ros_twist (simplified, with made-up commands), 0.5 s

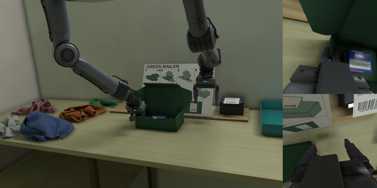R 484 -239 114, -6 0 -100, -1 -100 0, 94. L 407 89 39, 65 -1 -76, -1 -100 0, 13. Base. Camera -816 -460 525, 88 39 -26, 39 -92 -8

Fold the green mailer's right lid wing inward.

right_twist: {linear: {x: -0.054, y: 0.048, z: -0.001}, angular: {x: 0.00, y: 0.08, z: 0.02}}
right_gripper: {position: 0.094}
left_twist: {linear: {x: 0.000, y: 0.000, z: 0.000}, angular: {x: 0.00, y: 0.00, z: 0.00}}
left_gripper: {position: 0.000}
cmd_vel: {linear: {x: 0.000, y: 0.000}, angular: {z: 0.000}}
